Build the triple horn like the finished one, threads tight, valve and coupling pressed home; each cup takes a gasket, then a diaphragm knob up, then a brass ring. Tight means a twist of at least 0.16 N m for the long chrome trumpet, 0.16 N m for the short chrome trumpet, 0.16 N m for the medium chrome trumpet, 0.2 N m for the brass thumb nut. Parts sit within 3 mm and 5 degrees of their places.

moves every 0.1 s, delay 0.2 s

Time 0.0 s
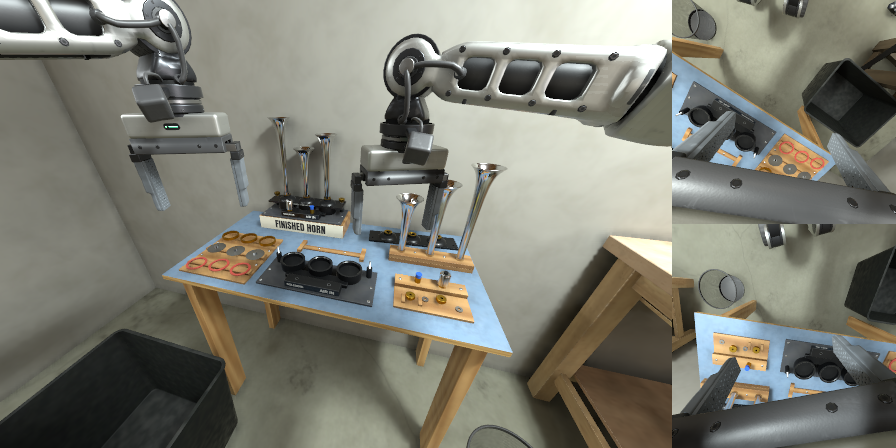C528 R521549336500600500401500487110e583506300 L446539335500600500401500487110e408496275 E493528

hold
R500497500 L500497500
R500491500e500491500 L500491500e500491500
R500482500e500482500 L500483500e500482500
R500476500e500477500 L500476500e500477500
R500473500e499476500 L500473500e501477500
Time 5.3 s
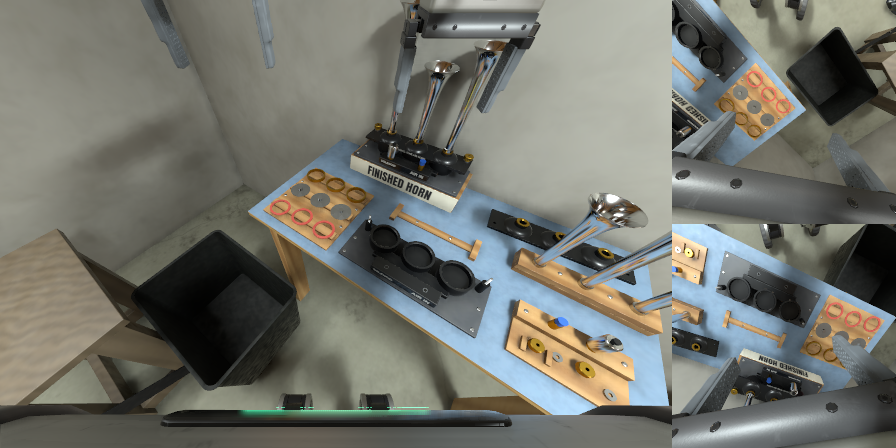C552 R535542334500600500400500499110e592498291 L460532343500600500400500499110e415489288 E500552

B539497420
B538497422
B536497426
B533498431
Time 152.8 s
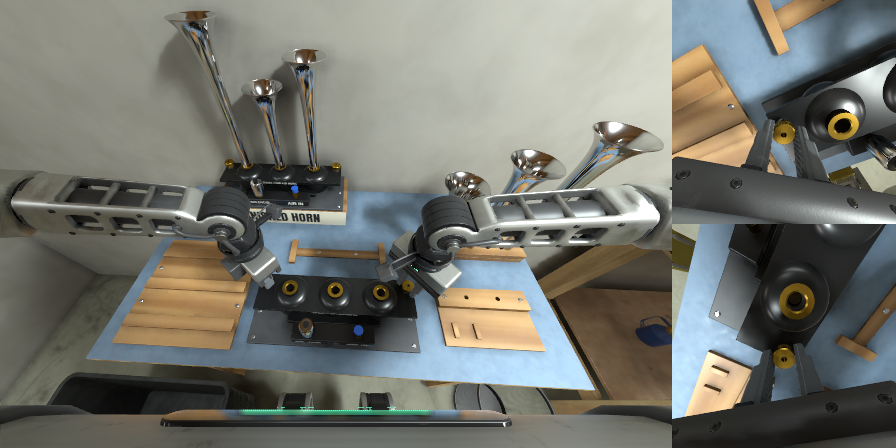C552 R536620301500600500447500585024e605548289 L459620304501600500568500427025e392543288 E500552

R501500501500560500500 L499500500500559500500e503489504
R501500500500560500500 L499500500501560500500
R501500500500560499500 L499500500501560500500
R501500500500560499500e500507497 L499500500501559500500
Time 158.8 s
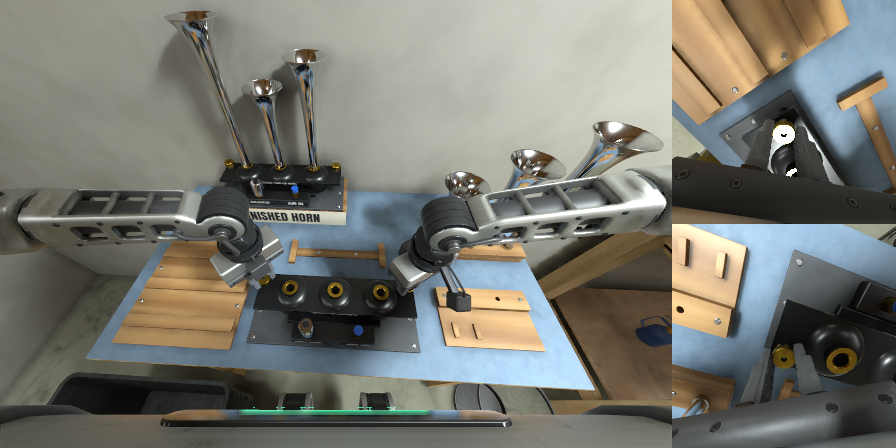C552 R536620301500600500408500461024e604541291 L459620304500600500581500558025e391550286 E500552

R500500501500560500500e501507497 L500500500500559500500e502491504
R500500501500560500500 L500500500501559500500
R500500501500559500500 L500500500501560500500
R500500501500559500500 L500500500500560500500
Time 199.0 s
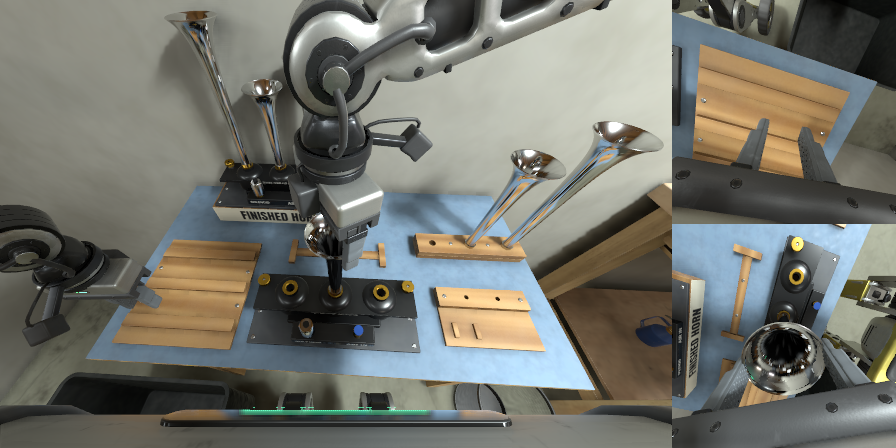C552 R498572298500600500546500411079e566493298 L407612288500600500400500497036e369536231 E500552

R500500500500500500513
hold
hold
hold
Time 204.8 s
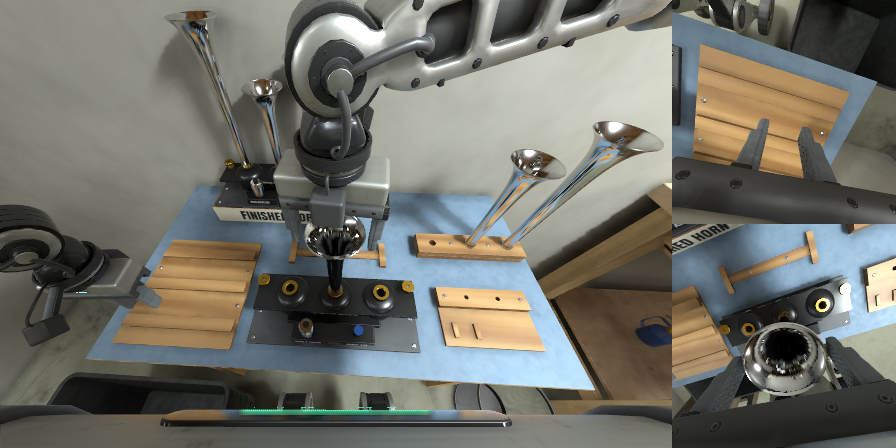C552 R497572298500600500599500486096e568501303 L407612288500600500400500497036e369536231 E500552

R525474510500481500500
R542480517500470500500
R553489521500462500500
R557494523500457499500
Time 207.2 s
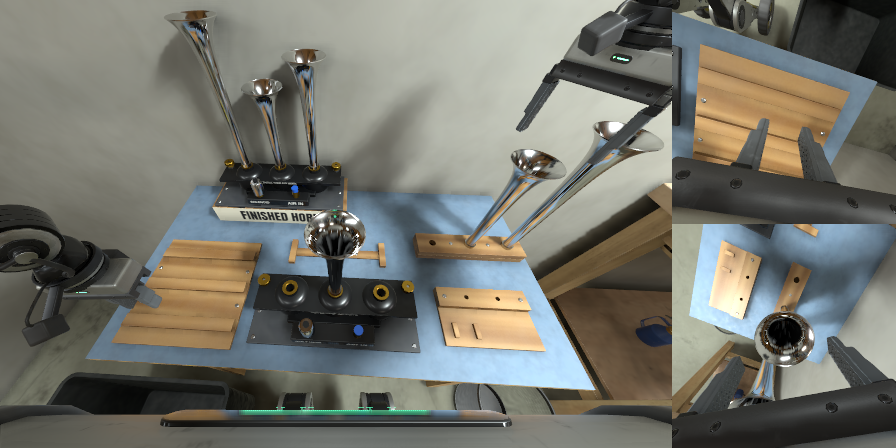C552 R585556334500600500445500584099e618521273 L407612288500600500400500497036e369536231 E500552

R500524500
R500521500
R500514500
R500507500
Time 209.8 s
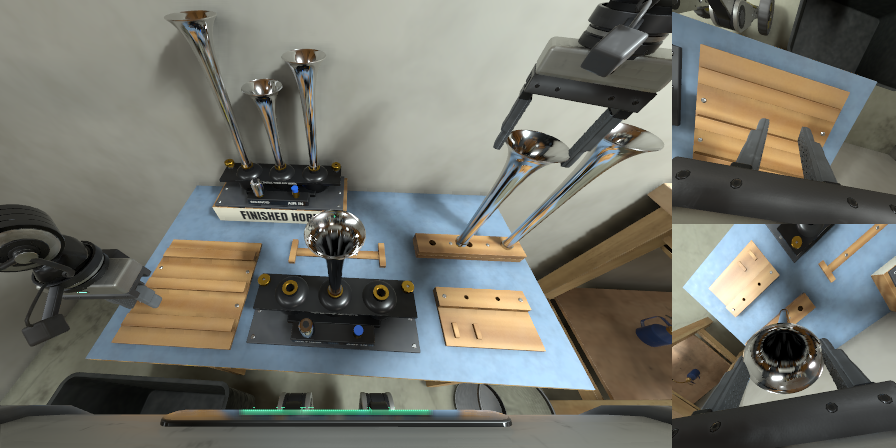C552 R569555325501600500410500543079e617521275 L407612288500600500400500497036e369536231 E500552

R450492472499452501500e483491520
R450493471499452501500e479491523
R450493471500452500500e475490525
R450494472500452500500e469489527
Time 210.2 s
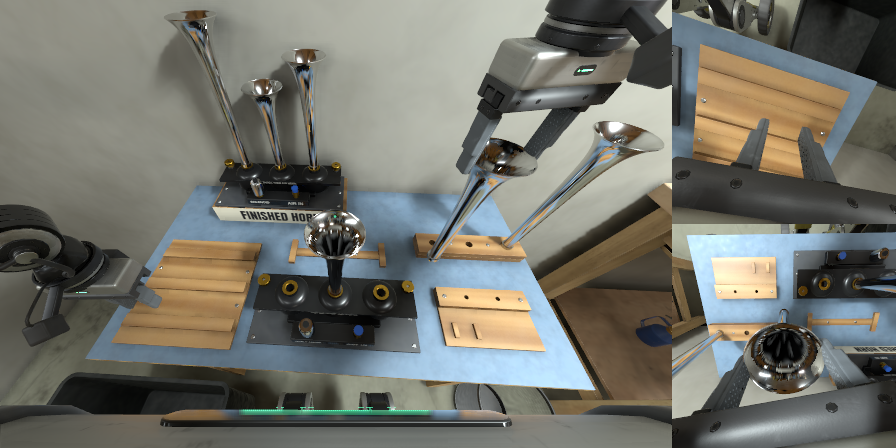C552 R548551313500600500403500474079e611517281 L407612288500600500400500497036e369536231 E500552

R450494472500453500500e465490528
R458497476500459500500e467493524
R470504483499471500500e476497517
R483506490499483501500e486502510
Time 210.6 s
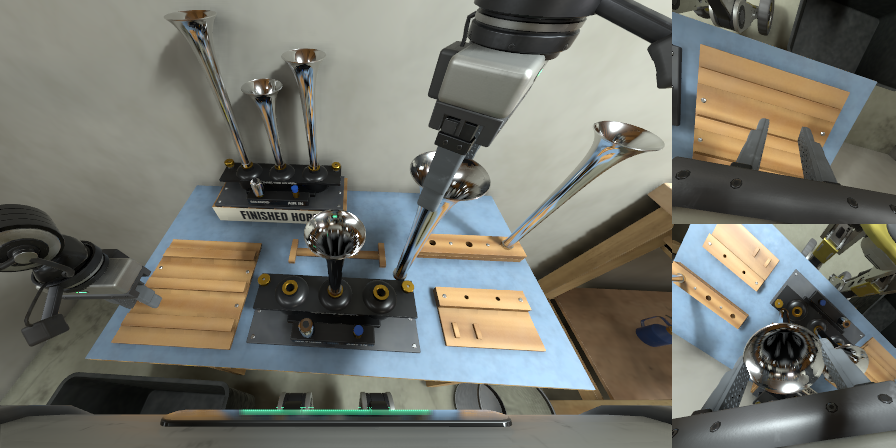C552 R527549301501600501443501418079e598512293 L407612288500600500400500497036e369536231 E500552

R493504496
hold
hold
R501505500
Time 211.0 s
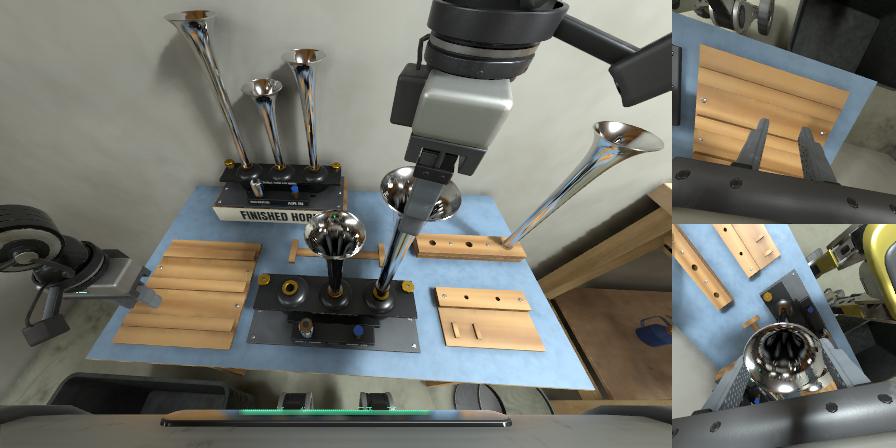C552 R521551297500600500462500407079e591512298 L407612288500600500400500497036e369536231 E500552

R502510500
R502511500
R501508500
R500507500
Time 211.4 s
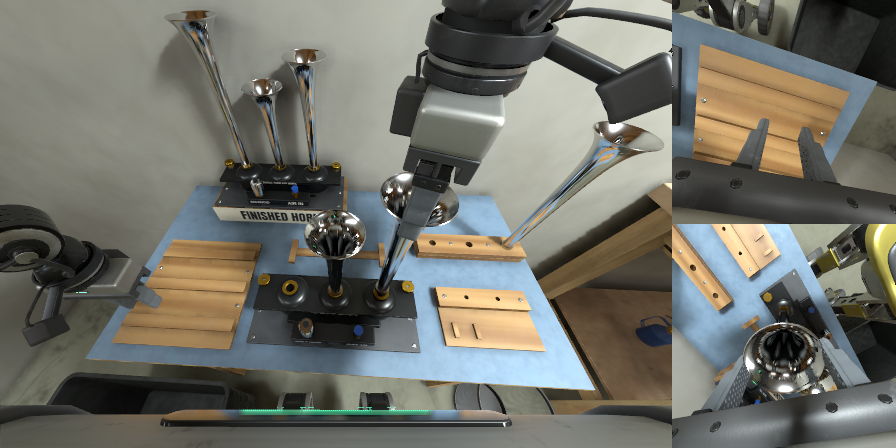C552 R521553297500600500462500408079e592514298 L407612288500600500400500497036e369536231 E500552

R500506500
R500504500
hold
hold
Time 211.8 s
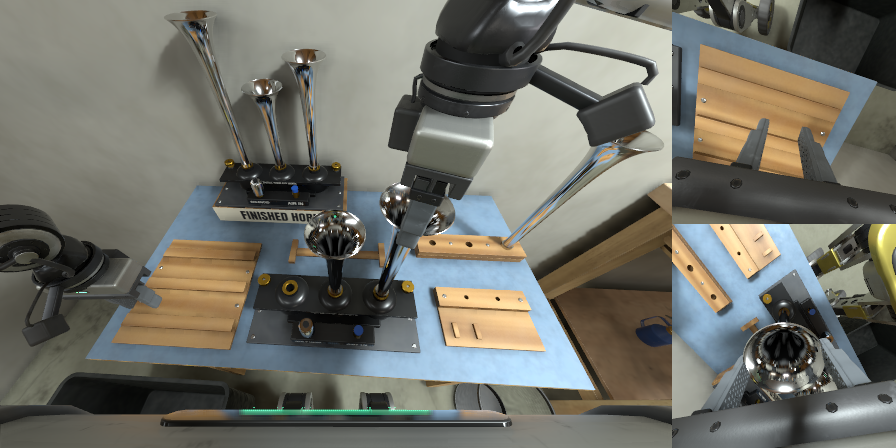C551 R522556297500600500462500408079e592516298 L407612289500600500400500497036e369536231 E500552

R500501501500524500506
R499501501500547500500e502488495
R499501501500558500500
R500501501500559500500
R500501501500560500500e501487494
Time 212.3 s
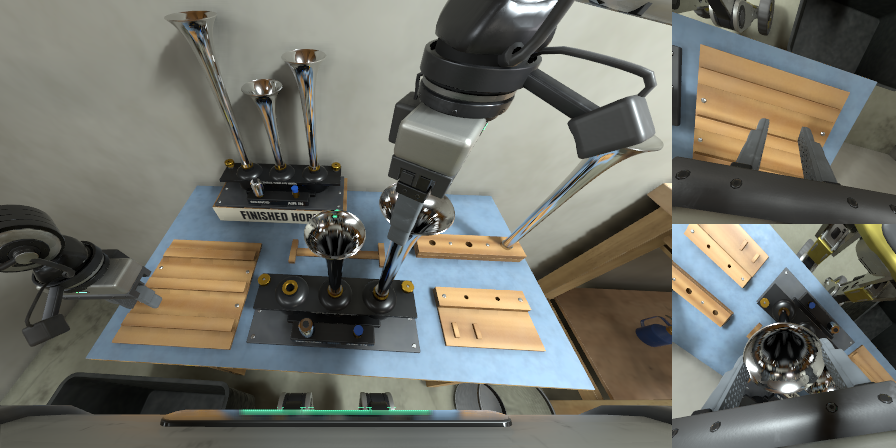C551 R521556297500600500434500425079e593513297 L407612289500600500400500497036e369536231 E500552

R500501501500560500500
R500501501500560500500
R500501501500559500500e500485493
R500501501500559499500
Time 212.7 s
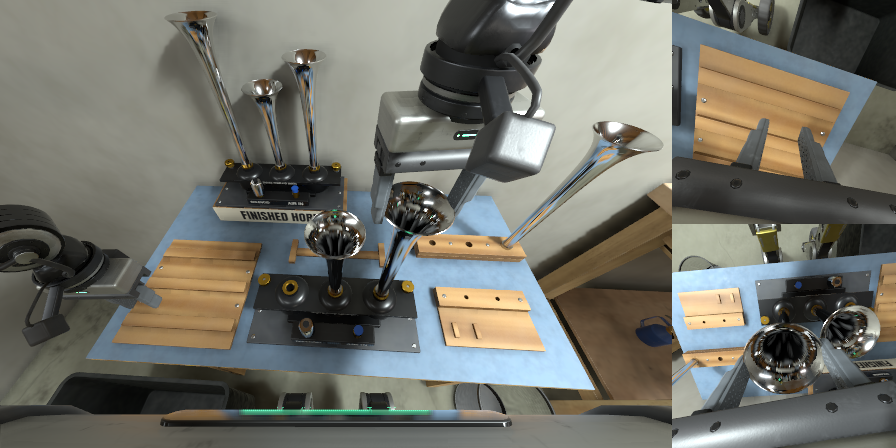C551 R521556297500600500400500500079e593508295 L407612289500600500400500497036e369536231 E500552

R500501501500559499500
R500501501500559499500e499486493
R500501501500559499500
R500501501500559499500e498484491
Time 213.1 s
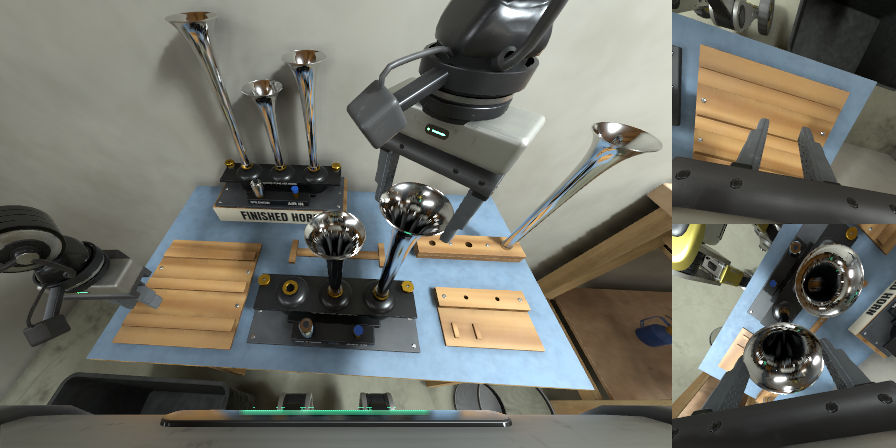C551 R521557297500600500435500576079e593503292 L407613289500600500400500497036e369536231 E500552

R501501500500559500500
R500501500500559500500
R500501500500559500500e496484491
R500501500500559500500
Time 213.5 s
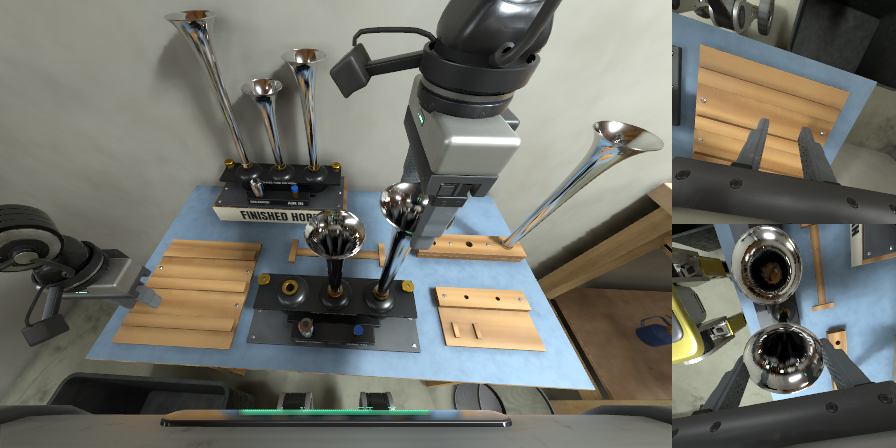C551 R521556297500600500515500599079e593496288 L407612288500600500400500497036e369536231 E500552

R500501500500559500500
R500501500500558500500e494483489
R500501500500558500500
R500501500500559500500
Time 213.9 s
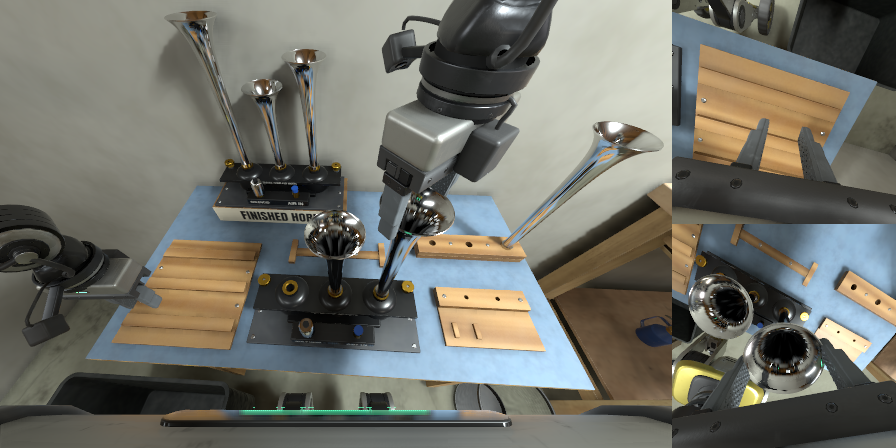C552 R521556297500600500585500553079e592490284 L407612289500600500400500497036e369536231 E500552

R500501500500559500500e491482487
R500501500500558500500
R500501500500558500500
R500501500500559500500e491487489
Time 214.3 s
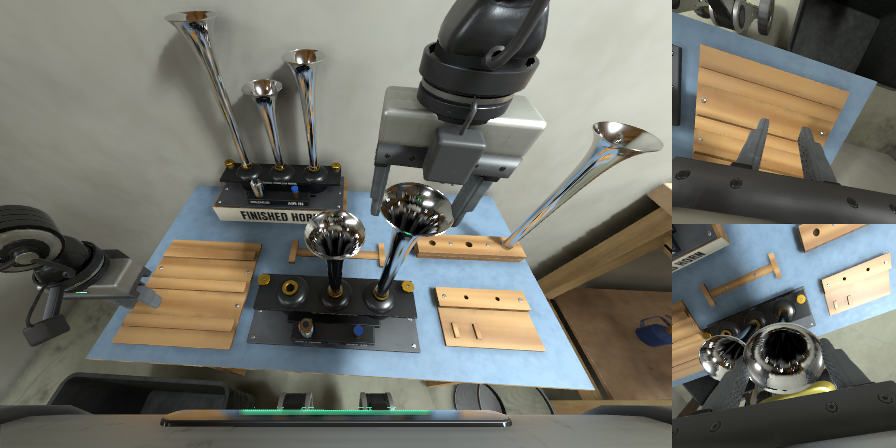C552 R521557297500600500596500471079e589483279 L407613288500600500400500497036e369536231 E500552

R500501500500555500500e492491492
R500501500500535500500
hold
hold
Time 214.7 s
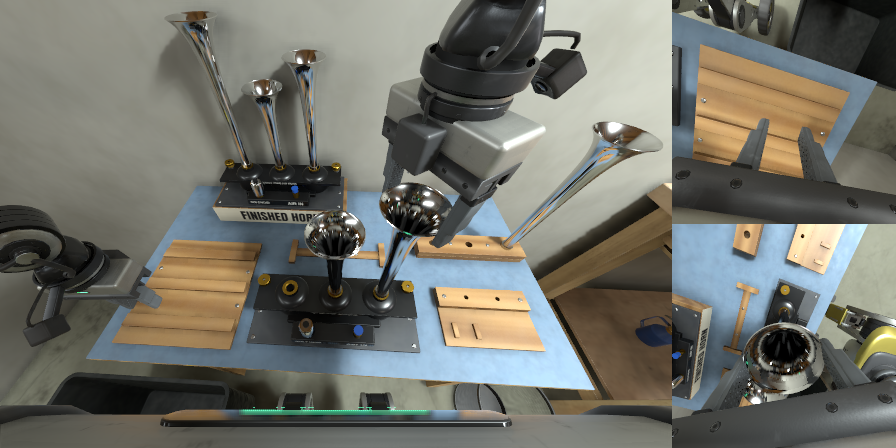C551 R522557297500600500543500410079e585477274 L407613288500600500400500497036e369536231 E500552

hold
R499502500500500500513
hold
hold
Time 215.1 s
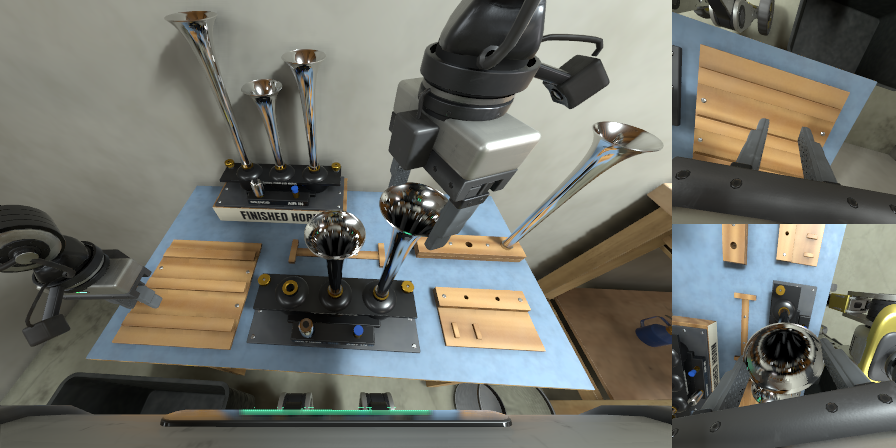C552 R521557297500600500532500405079e585476274 L407612289500600500400500497036e369536231 E500552

R500500500
R501499500500487500500
R501499500500465500500
R501500501500448500500
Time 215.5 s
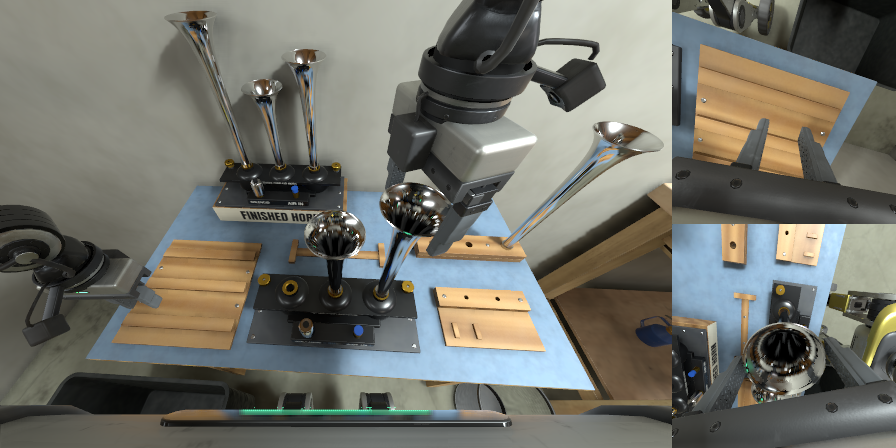C552 R521557297500600500533500406092e585476274 L407612288500600500400500497036e369536231 E500552

R501500500500443500500
R501500500500443500500
R501500500500443500500e507515511
R500500500500443500500
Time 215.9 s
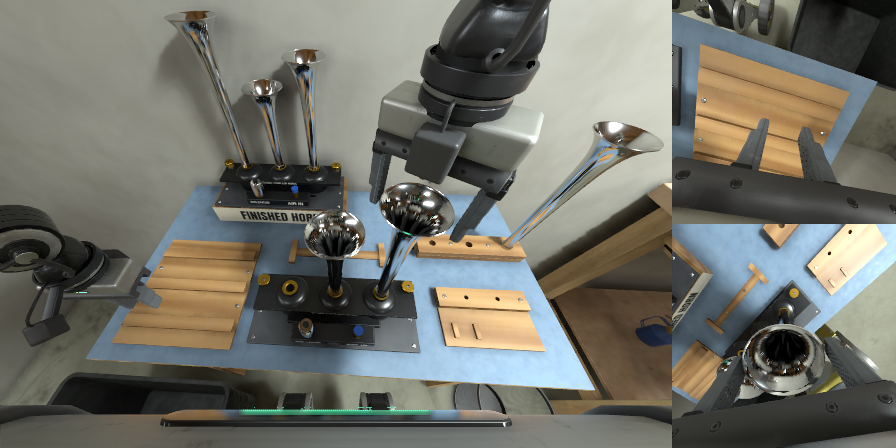C552 R522557297500600500588500452092e589483279 L407612288500600500400500497036e369536231 E500552

R500500500500443500500
R500501500500442500500
R500500500500442500500e504515509
R500500500500443500500
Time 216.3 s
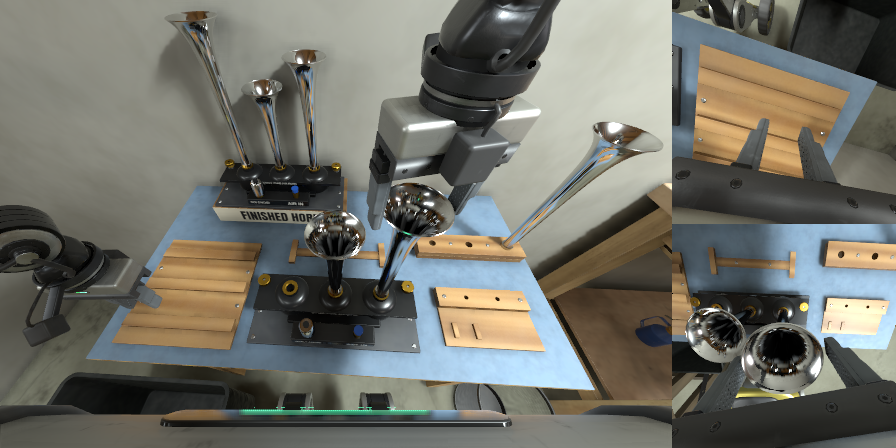C552 R522557297500600500594500533092e592490284 L407613288500600500400500497036e369536231 E500552

R500500500500443500500
R500500500500443500500e502513508
R500500500500443500500
R500500500500443500500
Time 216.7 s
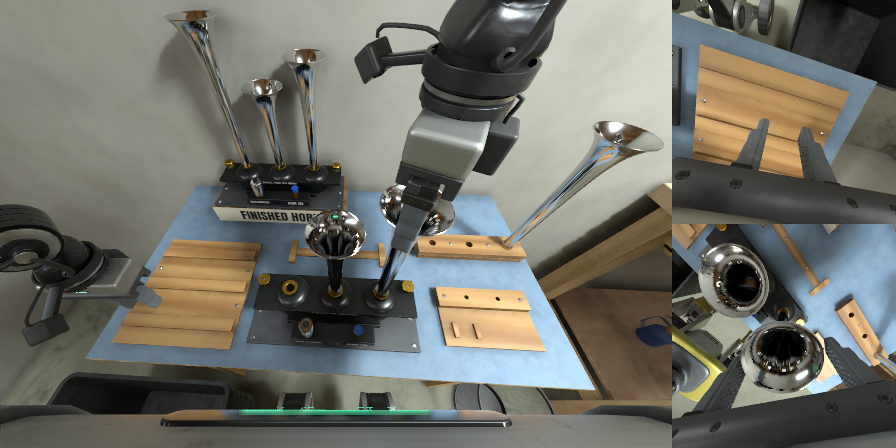C552 R522557297500600500538500592092e593496288 L407612288500600500400500497036e369536231 E500552

R500500500500443500500e501513507
R500500500499442500500
R500500500500442500500
R500501500500443500500e500512506
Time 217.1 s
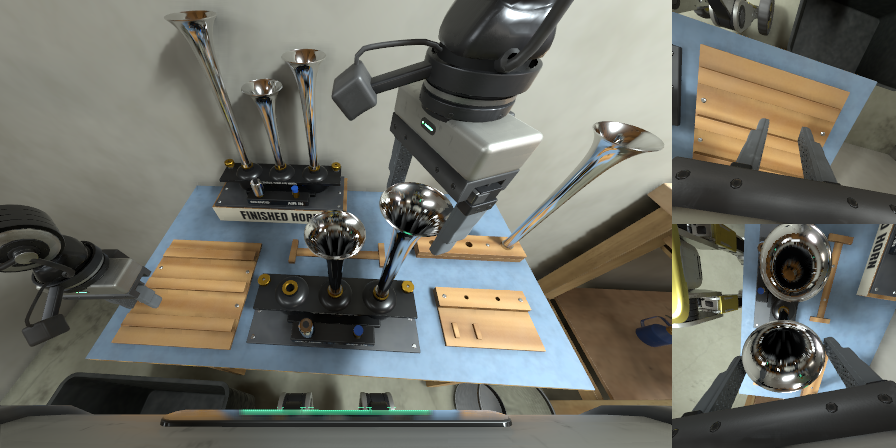C552 R522557297500600500457500590092e594502291 L407612288500600500400500497036e369536231 E500552

R500500500500443500500
R500500500500443500500
R499500500500443500500e498512506
R500500500500442499500
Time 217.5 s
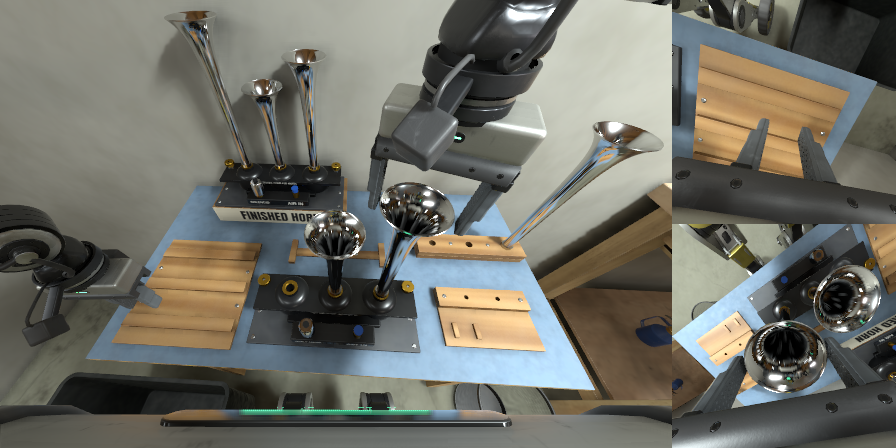C552 R522557297500600500404500529092e594507294 L407612288500600500400500497036e369536231 E500552

R500500500500442499500
R500500500500455500500e499509504
R500500500500478500500
R500500500500494500497
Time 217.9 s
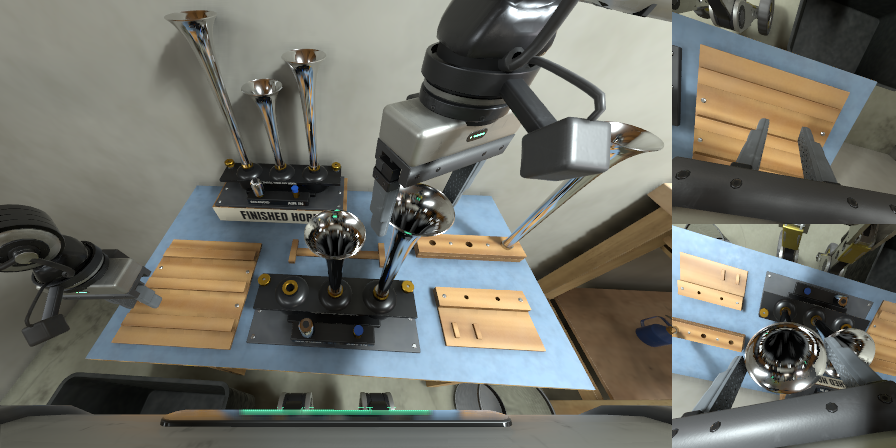C552 R522557297500600500414500449092e593513297 L407612288500600500400500497036e369536231 E500552

hold
R500500500500501500497
hold
R500500500500500500497
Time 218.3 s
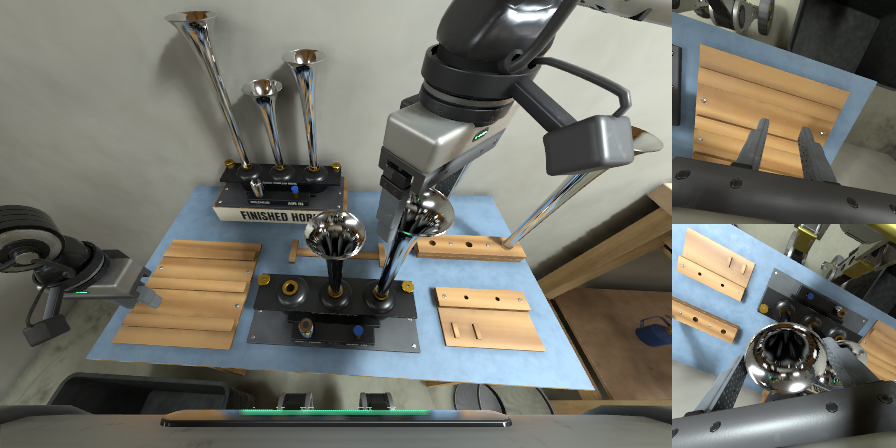C552 R522557297500600500420500440086e593514297 L407613288500600500400500497036e369536231 E500552

hold
R500500500500500500497
hold
R501500501500500500497
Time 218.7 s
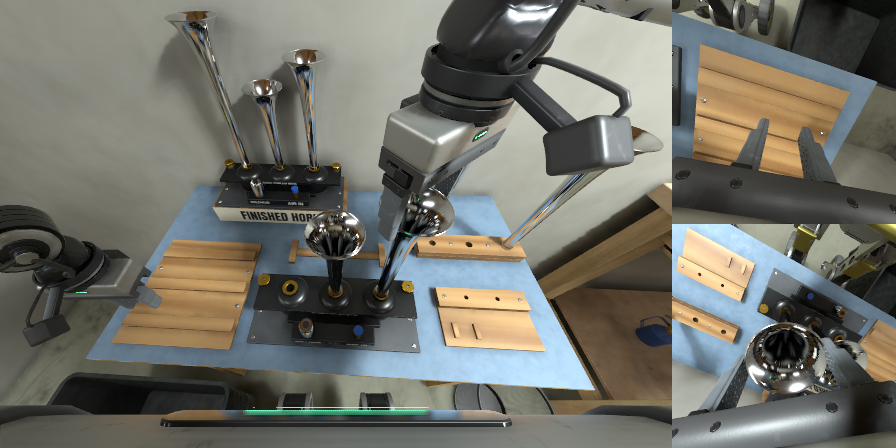C552 R522557297500600500420500440081e593514297 L407613288500600500400500497036e369536231 E500552

hold
R501500501500500500497
hold
R501500501500514500500
R501500501500537500500
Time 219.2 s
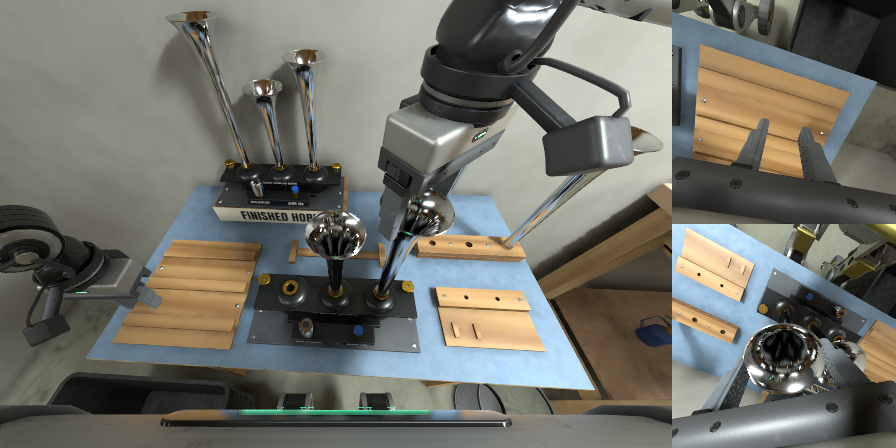C551 R522557297500600500420500440079e593514297 L407613289500600500400500497036e369536231 E500552

R501500501500554500500e502487494
R501500501500560500500
R502501501500562500500
R502501501500562500500e502486492
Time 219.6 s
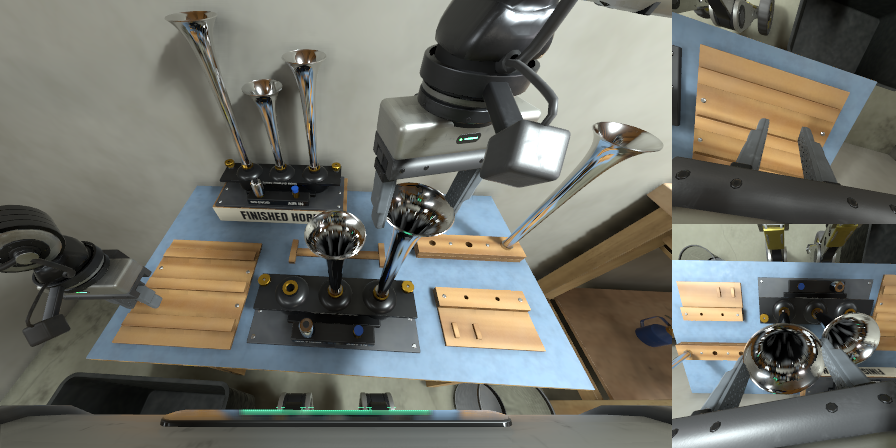C551 R522557297500600500400500491079e593511296 L407613289500600500400500497036e369536231 E500552

R502501501500562500500
R502501501500561500500
R502501501500561500500e501485492
R502501501500562500500
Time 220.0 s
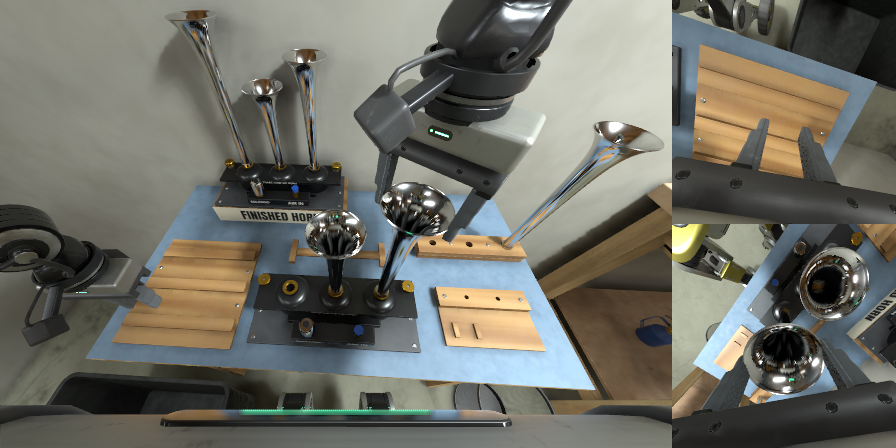C551 R522557297500600500430500571079e594505293 L407612289500600500400500497036e369536231 E500552

R502501501500562499500
R502501501500561499500e499485491
R502501500500561499500
R502501500500562499500
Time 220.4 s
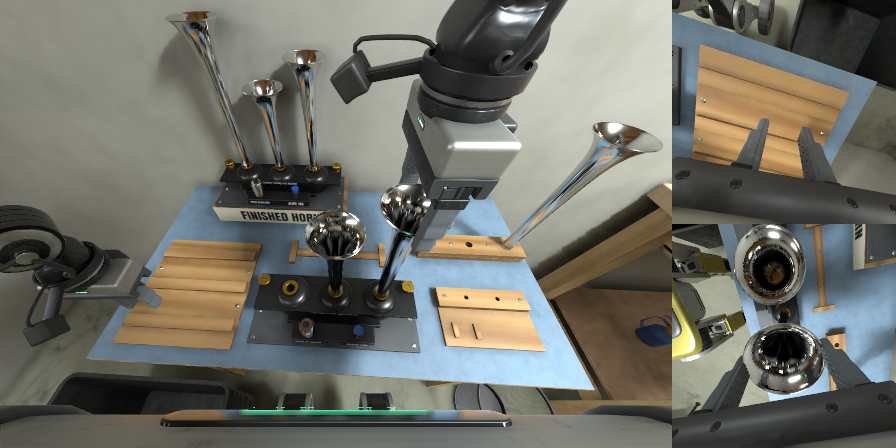C551 R521557297500600500511500599079e594500291 L407613289500600500400500497036e369536231 E500552

R502501500500562499500e497483490
R502501500500561499500
R502501500500561499500
R502501500500561499500e495482488
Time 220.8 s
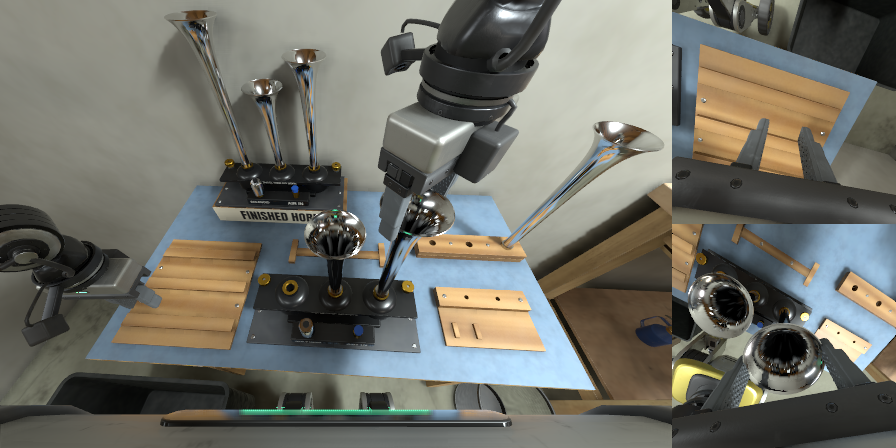C552 R521557297500600500584500555079e593493287 L407612288500600500400500497036e369536231 E500552

R502501500500562499500
R502501500500562499500
R502501500500561499500e491480486
R502501500500561499500
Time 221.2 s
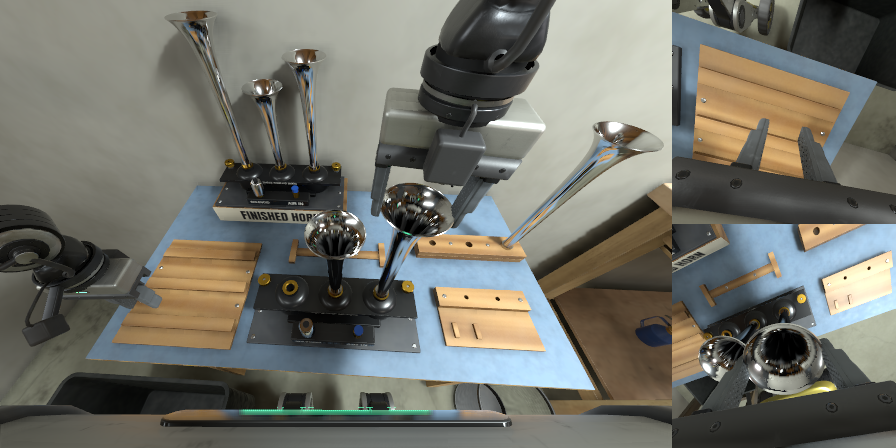C551 R522557297499600500595501470079e591486282 L407612289500600500400500497036e369536231 E500552

R501501500500562499500
R501501500500562499500
R501501500500548499500
R501501500500524499500
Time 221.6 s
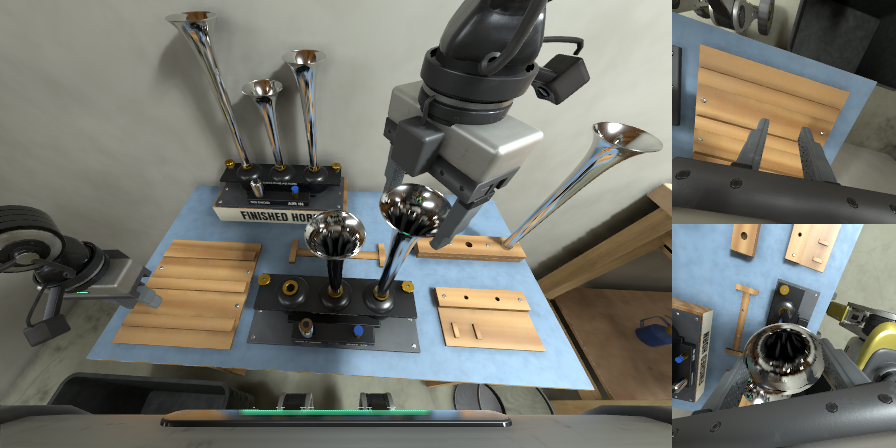C552 R522557297499600500537500407079e587479276 L407613289500600500400500497036e369536231 E500552

hold
hold
R501501500500499500513
hold
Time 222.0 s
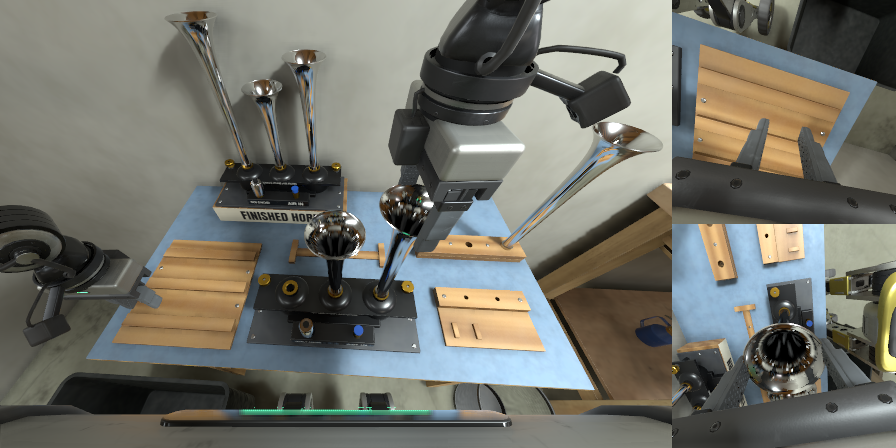C552 R522557297500600500505500400079e584475272 L407613288500600500400500497036e369536231 E500552

hold
hold
R500500500500496500500
R500500500500476500500e503506505
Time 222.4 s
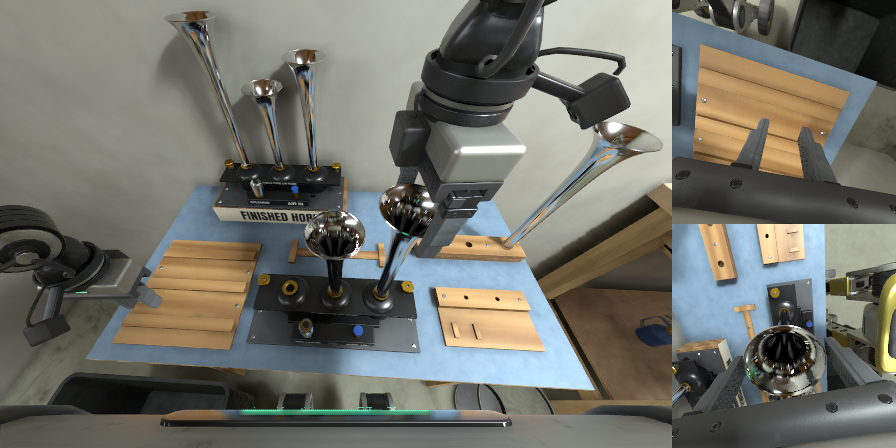C552 R522558297500600500505500400092e584475272 L407613288500600500400500497036e369536231 E500552

R500500500500454500500
R499500501500443500500
R499500501500441500500
R500500500500441500500
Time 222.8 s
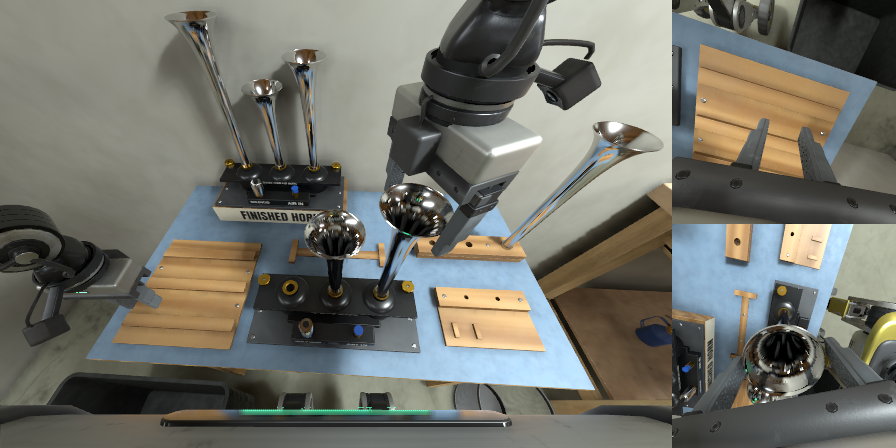C552 R522557297500600500548500412092e586478275 L407612288500600500400500497036e369536231 E500552

R500500500500440500500e507516512
R500500500500440500500
R500500500500441500500
R500500500500441500500
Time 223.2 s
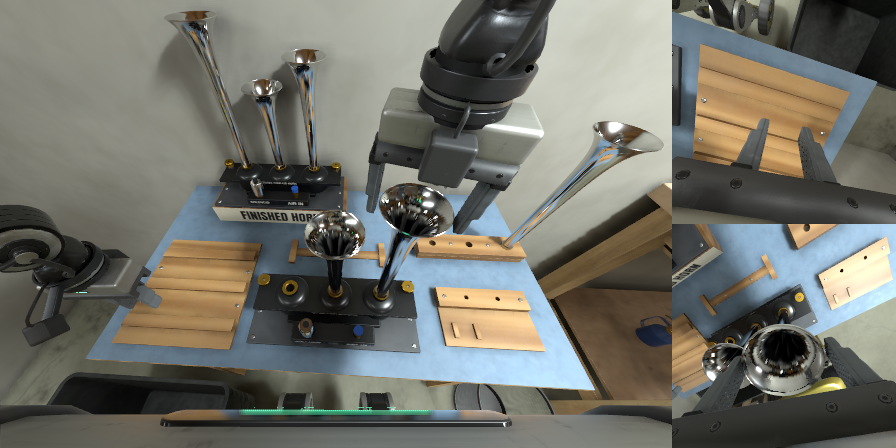C552 R522557297500600500598500480092e590486281 L407612288500600500400500497036e369536231 E500552

R500501500500440500500e503515510
R500500500500440500500
R500500500500441500500
R500500500500441500500
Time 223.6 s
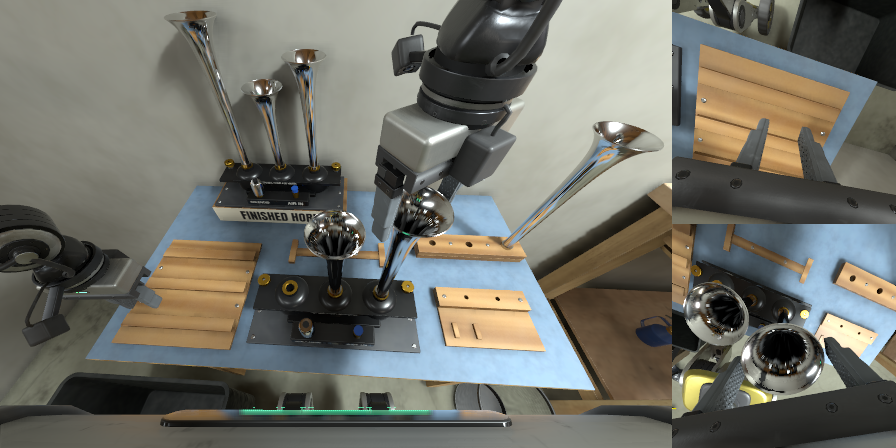C552 R522557297500600500578500562092e592493286 L407612288500600500400500497036e369536231 E500552

R500500500500441500500e501513508
R500500500500440500500
R500500500500440500500
R500501500500440500500e500513507
